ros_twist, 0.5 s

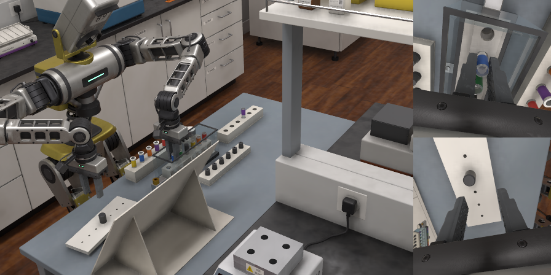R 386 -306 126, 0 0 -100, -99 -15 0, 40. L 425 14 88, 0 0 -100, -100 0 0, 15. Base. Camera 1506 -1112 1071, -55 66 -51, 79 60 -7

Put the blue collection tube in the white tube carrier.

right_twist: {linear: {x: 0.000, y: 0.000, z: 0.000}, angular: {x: 0.00, y: 0.00, z: 0.00}}
right_gripper: {position: 0.040}
left_twist: {linear: {x: 0.000, y: 0.000, z: -0.006}, angular: {x: 0.00, y: 0.00, z: 0.00}}
left_gripper: {position: 0.026}
cmd_vel: {linear: {x: 0.000, y: 0.000}, angular: {z: 0.000}}
